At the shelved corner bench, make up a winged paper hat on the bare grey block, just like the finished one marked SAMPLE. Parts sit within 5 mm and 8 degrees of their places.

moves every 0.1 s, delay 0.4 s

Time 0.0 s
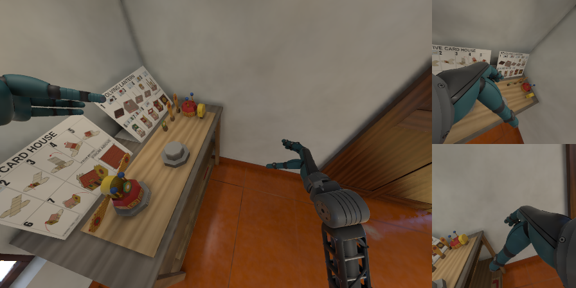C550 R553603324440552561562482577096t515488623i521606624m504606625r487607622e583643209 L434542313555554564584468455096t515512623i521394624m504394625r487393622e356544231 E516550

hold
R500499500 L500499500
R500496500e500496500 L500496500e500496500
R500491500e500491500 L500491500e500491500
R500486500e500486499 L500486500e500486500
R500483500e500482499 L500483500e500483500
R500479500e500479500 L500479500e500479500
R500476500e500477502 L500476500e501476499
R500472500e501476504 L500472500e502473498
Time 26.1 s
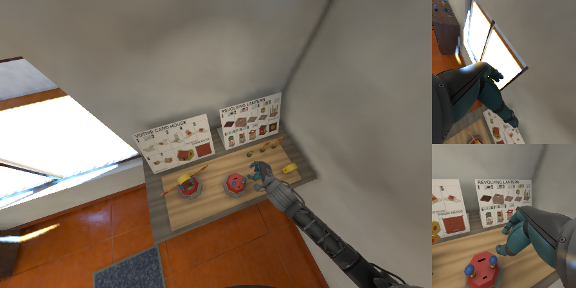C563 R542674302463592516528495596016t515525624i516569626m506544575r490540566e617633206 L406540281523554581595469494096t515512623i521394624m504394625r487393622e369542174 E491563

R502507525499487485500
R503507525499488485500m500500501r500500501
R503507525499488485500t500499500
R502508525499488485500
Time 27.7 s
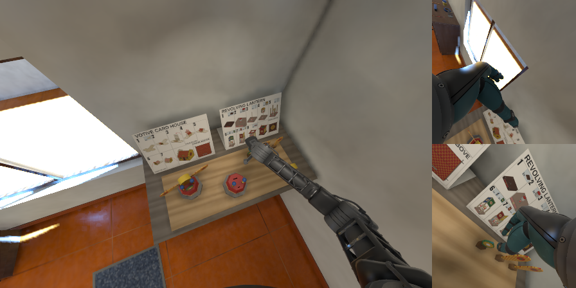C563 R552698341528596509467501594012t515528624i515566626m507544574r490540566e605633246 L406540281523554581595469494096t515512623i521394624m504394625r487393622e369542174 E491563

hold
hold
R502508501
R504517501
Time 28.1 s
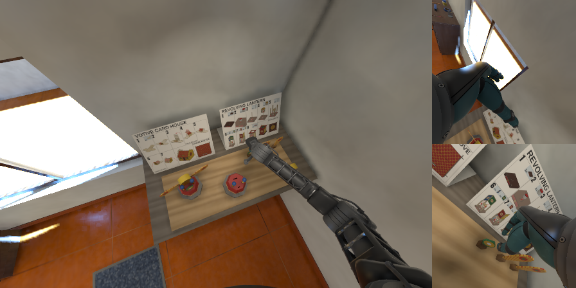C563 R553700341528596509467500594012t515528624i515566626m507544574r490540566e605633246 L406540281523554581595469494096t515512623i521394624m504394625r487393622e369542174 E491563

R506525501
R507527502501500501500
R507523502
R505517502
R502509501
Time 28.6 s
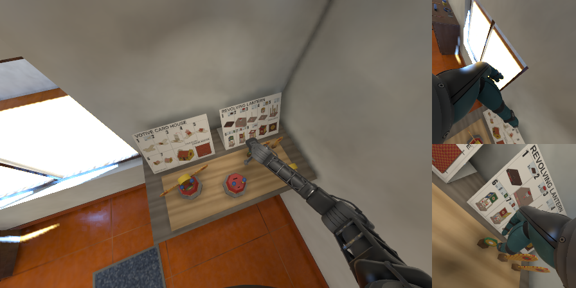C563 R554706342528596509467500594012t515528624i515566626m507544574r490540566e604634246 L406540281523554581595468494096t515512623i521394624m504394625r487393622e369542174 E491563

hold
hold
hold
Rt501505500i501494500
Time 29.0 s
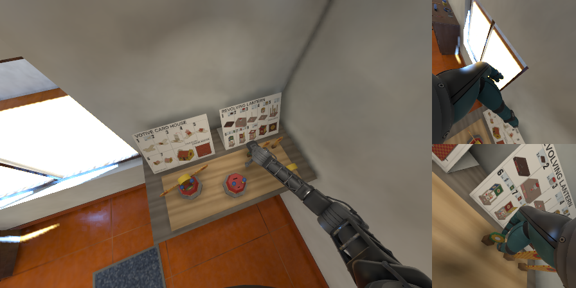C563 R556713343527596510467499594012t515528624i515566626m507544574r490540566e601636245 L406540281523554581595469494096t515512623i521394624m504394625r487393622e369542174 E491563

hold
Rt500505500i501494500
Rt500504500i501494500
Rt500504500i501494500
Rt500504500i500494500
Rt500504500i501494499
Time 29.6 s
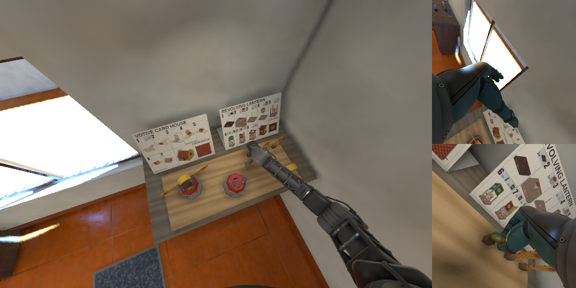C563 R556713343527596510467499594005t515532624i516561626m507544574r490540566e601636245 L406540281523554581595469494096t515512623i521394624m504394625r487393622e369542174 E491563

Rt500504500i500496499
Rt500501500i501496499
Rt500506498i501492498m500500498r500500498
Rm500500497r500500497
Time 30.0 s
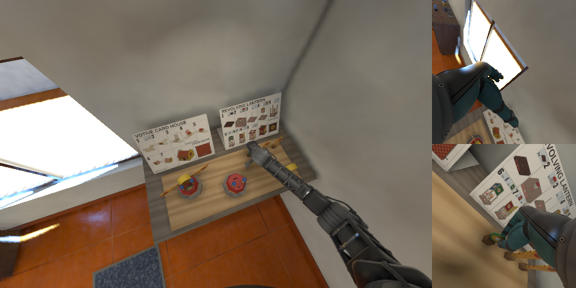C563 R556713343527596510467499594000t515536624i516555626m507544574r490540566e601636245 L406540281523554581595469494096t515512623i521394624m504394625r487393622e369542174 E491563

Rt500507498i501491497m500500497
Rm500500497r500500497
Rm500500497r500500497
Rm500500497
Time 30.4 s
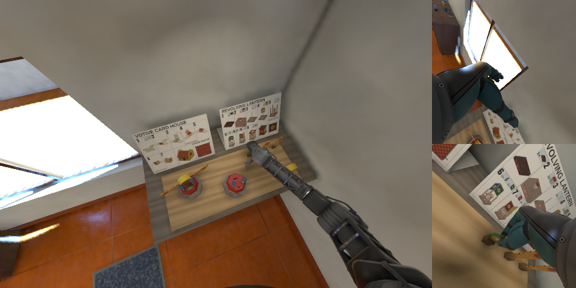C563 R556713343527596510467499594000t515537625i517554626m507544573r490540565e601636245 L406540281523554581595469494096t515512623i521394624m504394625r487393622e369542174 E491563

R501498500m500500497r500501498
R501489500e507495503
R500477500
R500461499
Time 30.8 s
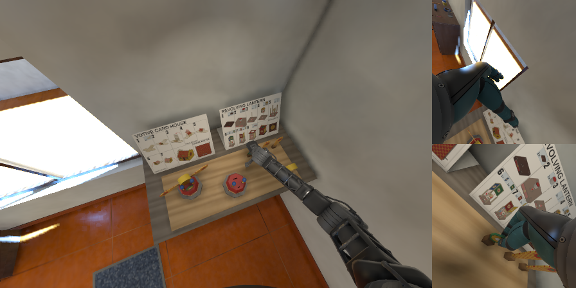C563 R556713343527596510467499594000t515537625i516553626m507544569r490540561e601636245 L406540281523554581595469494096t515512623i521394624m504394625r487393622e369542174 E491563

R498452495
R493452483
R488458469
R484466457
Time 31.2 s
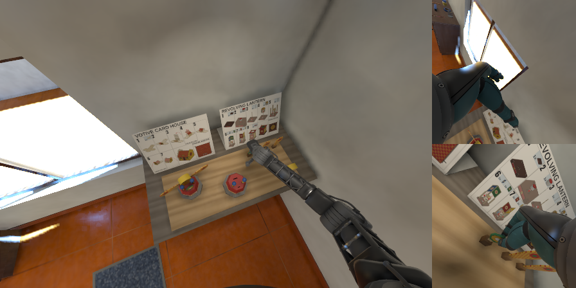C563 R556707343527596510467499594000t515537625i516553626m507544567r490541560e606633246 L406540281523554581595468494096t515512623i521394624m504394625r487393622e369542174 E491563

R482471452499500499500e515495485
R481474450
R481474450t502507498i501493498m500500499r500501499
R481475450
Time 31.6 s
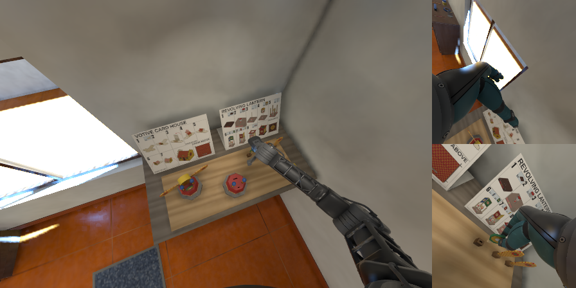C563 R553688333527596510467499594000t515537625i516553626m507544567r490541560e614630241 L406540281523554581595468494096t515512623i521394624m504394625r487393622e369542174 E491563

R481475450
R481476450
R480481451
R479500458
